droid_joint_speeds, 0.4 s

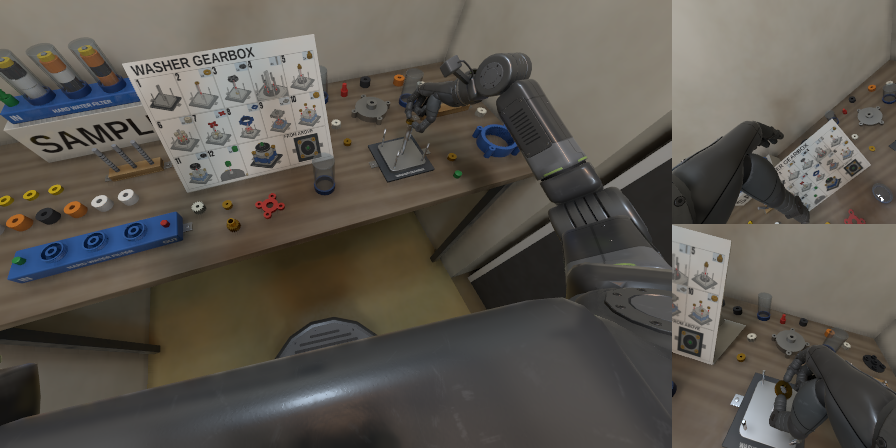R joints 43 49 -26 85 69 -67 19, 569 -318 123, -2 41 -91, 100 3 -1, 12, tips 18 27 107, 18 63 108, 6 44 68, -10 42 60, -22 40 54. L joints 116 -1 -52 46 53 -106 37, 568 24 530, 0 0 -100, -100 0 0, 96, tips 15 12 123, 21 -106 124, 4 -106 125, -13 -107 122, -28 -104 102. Torso joints 311. Base. Head -12 59. Camera 73 -16 565, 48 -11 -87, -21 -98 0

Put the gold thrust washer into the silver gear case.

[-0.03, -0.01, 0.00, -0.01, -0.01, 0.03, -0.01, 0.90, 0.000, 0.000, 0.000, 0.000, 0.000, 0.000, 0.000, 0.000, 0.000, 0.000, 0.000, 0.000, 0.000, 0.000, 0.000, 0.00, 0.00, 0.00, 0.00, 0.00, 0.00, 0.00, 0.00, 0.000, 0.000, 0.000, 0.000, 0.000, 0.000, 0.000, 0.000, 0.000, 0.000, 0.000, 0.000, 0.000, 0.000, 0.000, 0.000, 0.000, 0.000, 0.000, 0.00, 0.00]
